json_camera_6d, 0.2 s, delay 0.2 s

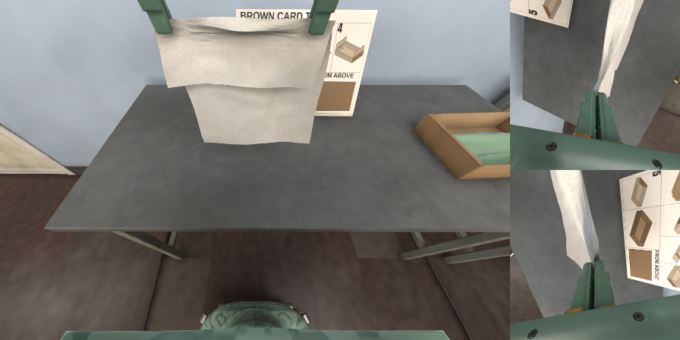R 84 -200 227, -2 27 96, -4 -96 27, 2. L -121 -197 221, -1 27 96, 2 96 -27, 2. Base. Head 0 54. Camera 399, 0 -58 -81
{"right": {"position": [0.084, -0.200, 0.227], "rotation": [-0.999, 0.031, -0.033, -0.039, -0.963, 0.267], "gripper": 0.002}, "left": {"position": [-0.121, -0.197, 0.221], "rotation": [1.000, -0.020, 0.017, 0.024, 0.962, -0.272], "gripper": 0.002}, "base": [0.000, 0.000, 0.000], "head": [-0.001, 0.949]}

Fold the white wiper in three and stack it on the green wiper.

{"right": {"position": [0.085, -0.200, 0.227], "rotation": [-0.999, 0.029, -0.029, -0.036, -0.963, 0.269], "gripper": 0.000}, "left": {"position": [-0.122, -0.196, 0.222], "rotation": [1.000, -0.020, 0.020, 0.025, 0.962, -0.273], "gripper": 0.000}, "base": [-0.001, -0.123, -0.001], "head": [-0.001, 0.949]}
